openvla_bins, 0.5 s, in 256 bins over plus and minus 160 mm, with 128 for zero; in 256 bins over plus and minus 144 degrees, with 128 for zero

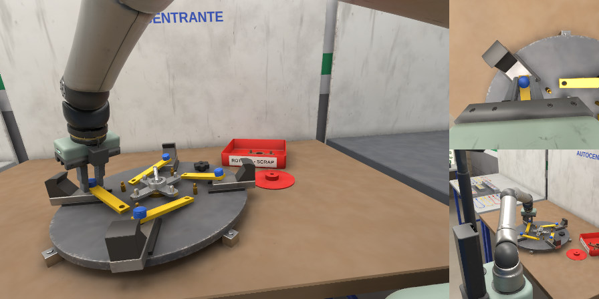R -308 79 509, -23 86 46, 56 -27 79, 22. Camera 287, -5 -95 -30

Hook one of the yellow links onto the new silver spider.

127 119 126 123 122 119 0
